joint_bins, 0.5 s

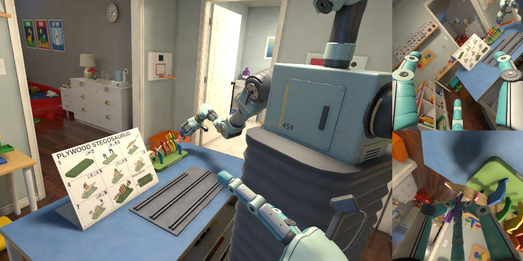R joints -20 39 100 57 55 -75 -108, -29 -889 144, 26 -60 -76, 88 47 -7, 2, tips 0 -12 147, 5 5 146, -7 4 146. L joints 71 69 -90 111 -15 46 142, 438 148 415, 12 -99 -7, -98 -11 -16, 142, tips 0 82 147, 71 -41 147, -71 -41 147. Torso joints 487. Base. Camera 650 356 652, -49 -81 -32, -86 50 7

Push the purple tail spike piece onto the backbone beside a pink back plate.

130 126 123 112 124 151 112 0 128 128 128 128 128 128 128 128 128 128 128 128 128 128 128 128 255 128 128 128 128 128 128 128 128 128 128 128 128 128
